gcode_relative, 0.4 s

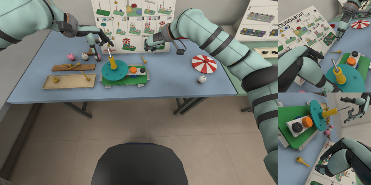R 636 -43 100, 44 10 -89, -5 100 8, 6, tips 13 25 104, 14 51 105, 5 37 62. L 552 147 163, -19 -35 -92, -88 48 0, 59, tips 12 11 103, 13 -86 105, 5 -37 63. Base. Head 1 46. Camera 214 2 440, 47 1 -88, 2 -100 0

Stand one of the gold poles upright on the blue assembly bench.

T1 G91 G1 X0.8 Y11.0 Z-34.6 A-2.4 B-6.5 C13.8 S7.3
T1 M100 (middle) 0.5 0.0 1.1
T2 G91 G1 X0.0 Y0.0 Z0.0 A0.0 B0.0 C0.0 S59.7
